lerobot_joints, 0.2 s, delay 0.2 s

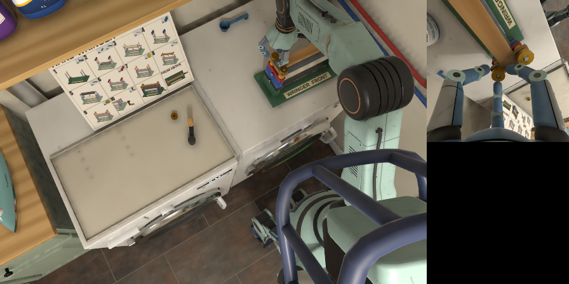R joints 13 25 86 2 62 -124, 518 -118 201, 0 0 -100, -34 94 1, 34, tips 0 -25 147, 22 13 146, -22 12 147. Torso joints 287. Base. Camera 125 349 1125, 25 -15 -96, -51 -86 0
{"j1.pos": 13.0, "j2.pos": 25.1, "j3.pos": 85.7, "j4.pos": 2.1, "j5.pos": 62.4, "j6.pos": -124.0, "grip.pos": 24, "thumb_x.pos": 0.0, "thumb_y.pos": -24.9, "thumb_z.pos": 146.5, "index_x.pos": 21.7, "index_y.pos": 12.8, "index_z.pos": 146.5, "middle_x.pos": -21.6, "middle_y.pos": 12.1, "middle_z.pos": 146.7, "t1.pos": 286.5, "forward.pos": 0.0, "left.pos": 0.0, "turn_left.pos": 0.0}

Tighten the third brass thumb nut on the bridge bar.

{"j1.pos": 13.0, "j2.pos": 24.9, "j3.pos": 86.1, "j4.pos": 2.1, "j5.pos": 62.0, "j6.pos": -163.2, "grip.pos": 24, "thumb_x.pos": 0.0, "thumb_y.pos": -24.7, "thumb_z.pos": 146.4, "index_x.pos": 21.2, "index_y.pos": 12.5, "index_z.pos": 146.8, "middle_x.pos": -21.7, "middle_y.pos": 11.9, "middle_z.pos": 146.8, "t1.pos": 286.5, "forward.pos": 0.1, "left.pos": 0.0, "turn_left.pos": 0.0}
